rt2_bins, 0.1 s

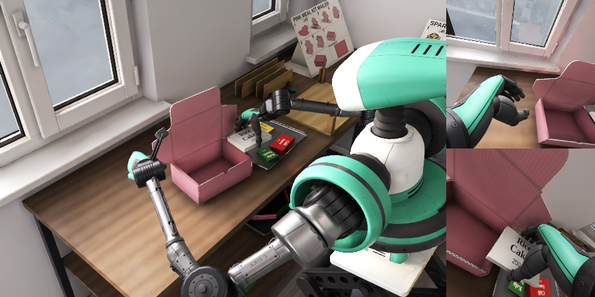R 559 -158 116, 9 0 -100, 99 -12 8, 84, tips 15 -4 124, 21 96 126, 4 95 126, -13 95 122, -28 93 108. L 595 223 211, 15 -73 -67, -98 -21 0, 26, tips 15 -27 124, 21 -67 125, 4 -67 125, -13 -68 122, -28 -70 109. Base. Camera -191 828 998, 53 -60 -60, -75 -66 -1

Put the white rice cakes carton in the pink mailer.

0 132 152 127 128 128 128 71 128 128 128 128 128 128 128 128 128 128 128 128 128 128 128 128 128 128 128 128 128 188 128 128 128 128 128 128 128 128 128 128 128 128 128 128 128 128 128 128
